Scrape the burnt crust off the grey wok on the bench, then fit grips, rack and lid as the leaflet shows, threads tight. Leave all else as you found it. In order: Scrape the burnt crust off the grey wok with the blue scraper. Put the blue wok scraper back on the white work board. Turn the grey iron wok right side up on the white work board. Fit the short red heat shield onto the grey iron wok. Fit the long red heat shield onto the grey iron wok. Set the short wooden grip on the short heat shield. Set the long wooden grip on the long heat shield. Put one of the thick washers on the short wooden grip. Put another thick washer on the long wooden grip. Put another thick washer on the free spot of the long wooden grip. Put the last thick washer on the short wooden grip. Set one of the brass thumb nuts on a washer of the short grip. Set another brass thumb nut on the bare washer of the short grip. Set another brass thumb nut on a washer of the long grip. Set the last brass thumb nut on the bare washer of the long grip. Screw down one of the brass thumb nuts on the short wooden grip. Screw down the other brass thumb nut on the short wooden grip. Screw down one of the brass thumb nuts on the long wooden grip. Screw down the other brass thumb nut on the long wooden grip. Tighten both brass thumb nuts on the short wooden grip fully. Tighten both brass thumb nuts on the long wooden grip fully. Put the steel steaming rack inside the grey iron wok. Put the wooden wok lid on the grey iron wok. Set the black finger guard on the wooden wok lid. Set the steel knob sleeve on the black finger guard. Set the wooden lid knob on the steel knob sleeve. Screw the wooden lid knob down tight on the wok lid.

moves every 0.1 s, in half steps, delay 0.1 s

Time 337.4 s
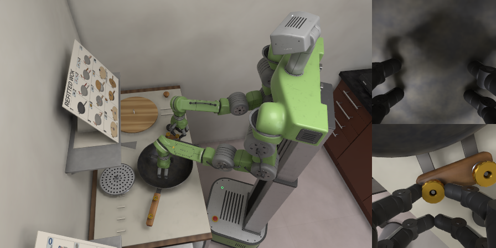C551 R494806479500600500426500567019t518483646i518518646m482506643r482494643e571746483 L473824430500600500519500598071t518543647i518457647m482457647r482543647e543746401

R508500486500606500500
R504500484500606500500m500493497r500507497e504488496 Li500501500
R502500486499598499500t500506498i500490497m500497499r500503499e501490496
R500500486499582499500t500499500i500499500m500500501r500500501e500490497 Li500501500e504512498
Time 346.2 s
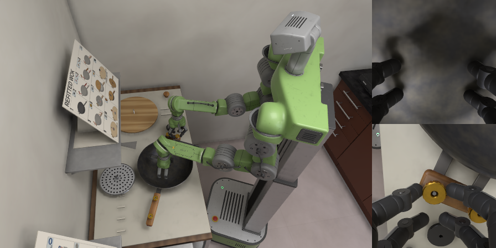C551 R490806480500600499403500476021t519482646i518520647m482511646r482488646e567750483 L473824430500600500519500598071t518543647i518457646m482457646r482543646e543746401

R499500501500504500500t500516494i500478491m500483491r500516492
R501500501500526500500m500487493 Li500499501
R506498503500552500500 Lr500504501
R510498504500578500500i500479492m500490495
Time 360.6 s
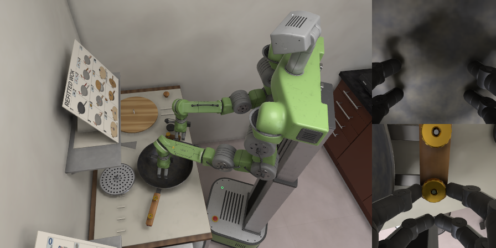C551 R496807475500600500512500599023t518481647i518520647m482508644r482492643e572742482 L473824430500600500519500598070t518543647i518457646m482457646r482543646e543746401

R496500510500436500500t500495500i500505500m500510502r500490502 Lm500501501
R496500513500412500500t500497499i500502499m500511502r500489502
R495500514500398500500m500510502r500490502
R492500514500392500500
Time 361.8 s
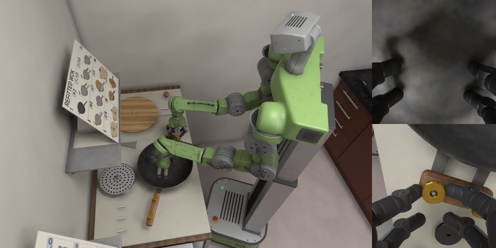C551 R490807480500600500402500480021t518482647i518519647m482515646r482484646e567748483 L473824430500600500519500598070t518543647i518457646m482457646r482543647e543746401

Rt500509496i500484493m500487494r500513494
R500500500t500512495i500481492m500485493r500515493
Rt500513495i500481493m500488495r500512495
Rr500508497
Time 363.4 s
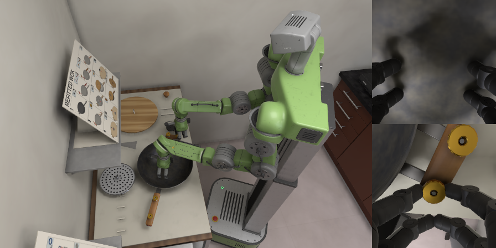C551 R496807477500600500483500598018t518483646i518518646m482506643r482494642e572744483 L473824430500600500519500598070t518543647i518457647m482457647r482543647e543745401

R498500490500556500500i500501500m500501500r500499500 Li500502501
Rt500499500i500502500m500501500r500498500
R497500500500492500500t500498500i500502500m500502500r500498500
R499500507500464500500t500497500i500502500m500503500r500497500
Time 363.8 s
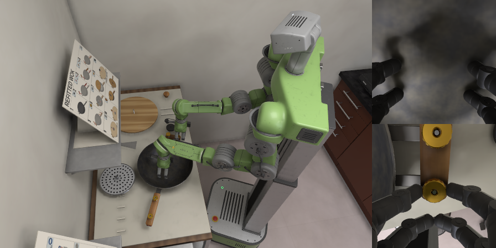C551 R496807475499600500512500599023t518481646i518520647m482508643r482492643e572742482 L473824430500600500519500598070t518543647i518457647m482457647r482543647e543746401

R499502510500436500500i500503500m500503500r500497500
R496502513500412500500i500502500m500509501r500492501
R492500514500398500500t500499500m500510502r500491502 Lr500497501
R491500516500394500500m500509503r500491503
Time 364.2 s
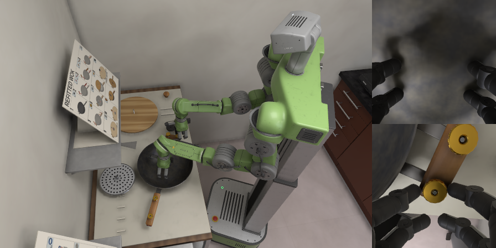C551 R495807478499600499457500591028t518479646i518523647m482515644r482485644e572744483 L473824430499600500519500598070t518543647i518457647m482457647r482543647e543746401

R489502512501392499500m500506502r500494502
R486502509501392499500m500504501r500496501
R483500506500392500500
R483500506500394500500
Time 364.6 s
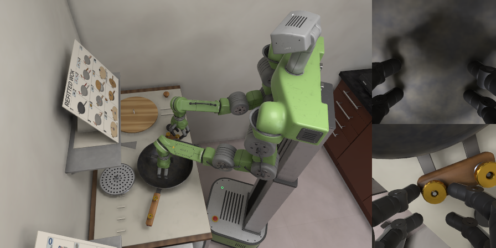C551 R493807480500600500407500536028t518478646i518523647m482522646r482478646e569746483 L473824430499600500519500598070t518543647i518457647m482457647r482543647e543746401

R483500503501402501500t500505501i500494500m500495501r500505501 Lm500503501
R486502500500418500500t500510501i500489500m500490501r500510501 Li500501500
R490500499500444500500t500503499i500494498m500495499r500505499
R496500499500474500500t500507496i500487495m500489495r500510495
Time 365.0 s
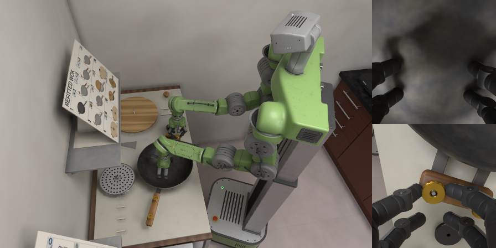C551 R490807480500600500402500480021t518482648i518519648m482515647r482485647e567748483 L473824430500600500519500598070t518543647i518457647m482457647r482543647e543746401

R499502499t500512494i500480491m500485492r500515492
Rt500513495i500480492m500486494r500514494
R500500500500500500500t500514495i500479492
Rm500492497e500512500 Le504508498
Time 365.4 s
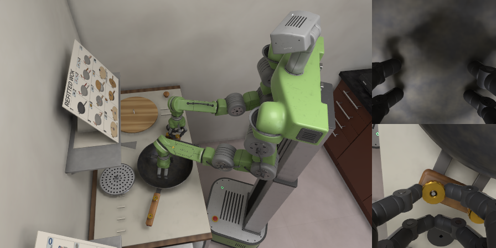C551 R490807480500600500403500477018t518483646i518517646m482506642r482494642e567748483 L473824430500600500519500598070t518543647i518457647m482457647r482543647e543745401

hold
hold
hold
Rt500520491i500469485m500484491r500517491 Lm500503500
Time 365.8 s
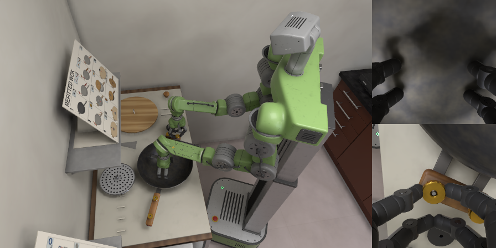C551 R490807480500600500403500477018t518483646i518518647m482506642r482494642e567750483 L473824430500600500519500598070t518543647i518457647m482457647r482543647e542745401

R497498500500502500500t500525487i500463479m500477486r500523486
Rt500525487i500462478r500523486
R500498500500502500500t500527487i500461478m500476485r500524486
hold
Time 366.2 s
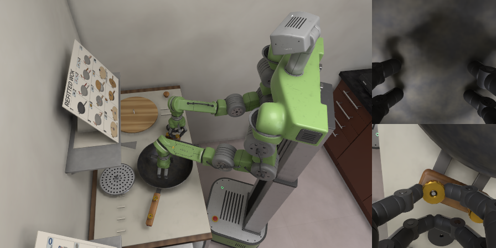C551 R490807480500600500402500478017t518484646i518517646m482505642r482495642e567750483 L473824430500600500519500598070t518543647i518457646m482457646r482543646e543745401

hold
hold
R500500500500508500500 Lm500503501
R500500500500516500500
R503500500499526499500
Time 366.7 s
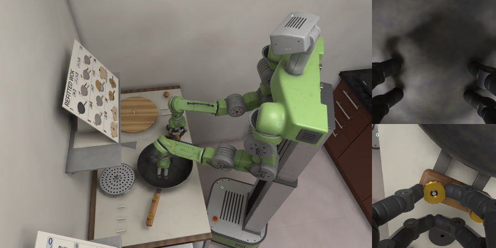C551 R490807480500600500402500482017t518484646i518517647m482505642r482495642e567750483 L473824430500600500519500598070t518543647i518457646m482457646r482543646e543745401

R503500500499534499500
R504500501500538500500
R506498500500538500500
R504500498500538500500
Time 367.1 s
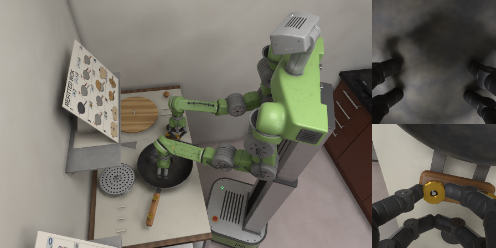C551 R491807481500600500400500502017t518484646i518517647m482505642r482495642e568749483 L473824430500600500519500598070t518543647i518457647m482457646r482543646e543745401

R504500498500540500500
R504500498500540500500
R506500497499538499500
R504500498499538499500 Li500502500
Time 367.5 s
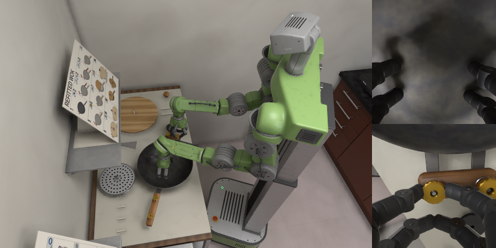C551 R493807480500600500405500532017t518484646i518517647m482505642r482495642e569747483 L473824430500600500519500598070t518543647i518457647m482457646r482543646e542745401

R504500498500538500500 Lm500504501
R506498497500538500500
R504500496500538500500
R504500496500538500500
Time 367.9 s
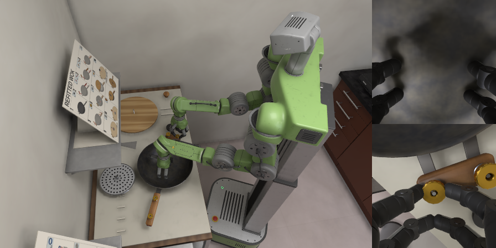C551 R494807480500600500418500557017t518484646i518517647m482505642r482495642e571746483 L473824430500600500519500598070t518543647i518457646m482457646r482543646e542745401

R504500496500538500500 Li500501500
R504500496499540499500
R503498494499540499500
R503500494500538500500
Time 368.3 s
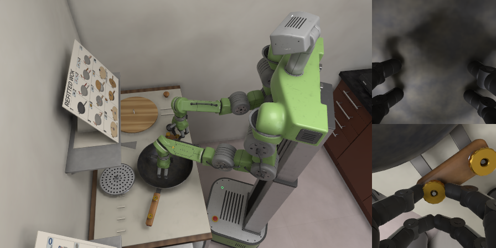C551 R495807479500600500434500575017t518484646i518517647m482505642r482495642e571745483 L473824430500600500519500598070t518543647i518457646m482457646r482543646e542745401

R503498494500538500500
R503498494500538500500
R503500494500538500500
R501500493500538500500 Li500501501
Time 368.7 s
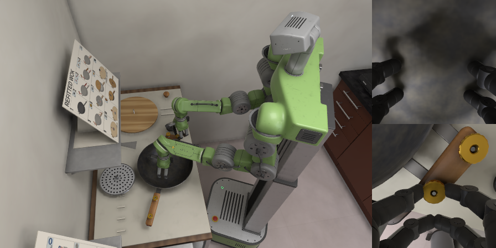C551 R495807478500600500460500591017t518484646i518517647m482505642r482495642e572744483 L473824430500600500519500598070t518543647i518457646m482457646r482543646e542745401

R501498493500538500500
R501498493499538499500
R501500493499538499500
R498500493500538500500
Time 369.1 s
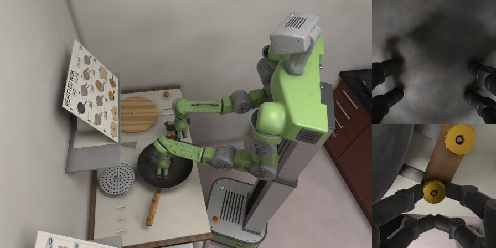C551 R496807477500600500486500599017t518484646i518517647m482505642r482495642e572742482 L473824430500600500519500598070t518543647i518457647m482457647r482543646e543745401

R498498493500538500500
R498498493500538500500
R498500493500538500500
R498500493500534500500
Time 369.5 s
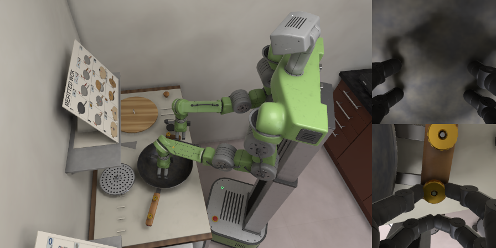C551 R496807476500600500510500600017t518484646i518517647m482505642r482495642e572741482 L473824430500600500519500598070t518543647i518457647m482457647r482543646e543745401

R500498494500526500500
R498498496500514500500t501526487i500461477r500524485
Lr500496501
hold
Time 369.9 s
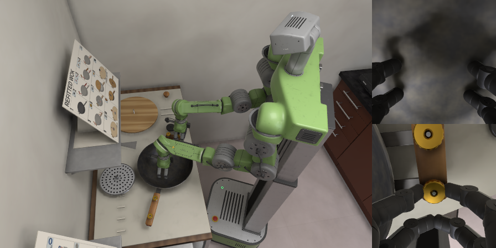C551 R495807475500600500528500596017t518484646i518517647m482505642r482495642e572740482 L473824430500600500519500598070t518543647i518457647m482457647r482543646e543745401

hold
Rt500514495i500478491m500487494r500513494
Rt499500500i500499500m500499500r500501500 Li500501500
R500498500499498501500t500499500i500501500m500501500r500499500
R500500500499494501500t500499499i500501499m500501499r500499499
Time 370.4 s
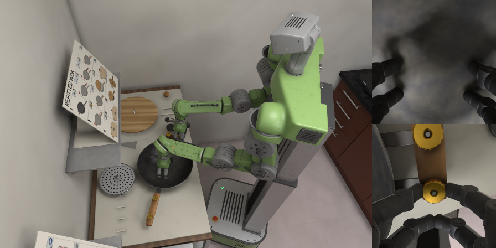C551 R495807475500600500528500596019t518483647i518518647m482506643r482494643e572740482 L473824430500600500519500598070t518543647i518457647m482457647r482543646e543745401

R500500503500476500500t500499499i500501499m500501499r500499499
R502502507500452500500t500498500i500501500m500502500r500498500
R500500511500424500500t500495500i500504500m500509502r500491502
R498502514501404501500m500511503r500488503 Li500500499
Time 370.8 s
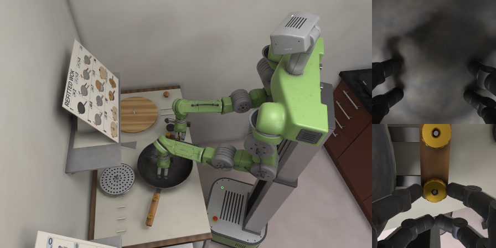C551 R496807476499600499505501600024t518481646i518521647m482509643r482492642e572741482 L473824430500600500519500598070t518543647i518457647m482457647r482543646e542745401

R493500516501396501500t500498500i500502499m500511503r500489503 Lm500504500
R492502514501394499500i500500499m500507502r500493502 Li500499500r500497502
R489500512500394500500m500504501r500496501 Li500499501
R488500510500394500500i500499500
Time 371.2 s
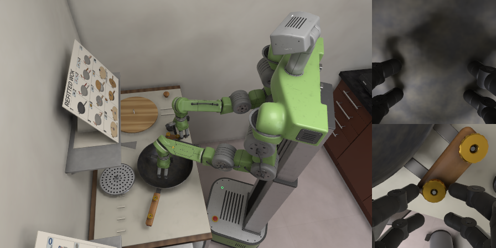C551 R495807478500600500445500583030t518477646i518523646m482520646r482480646e572743483 L473824430500600500519500598070t518543647i518457646m482457646r482543646e542745401

R486500509501394501500m500502501r500498501
R483500506501398501500
R485502505500412500500 Lr500497501
R487502502500430500500t500502500i500498500m500497500r500503500
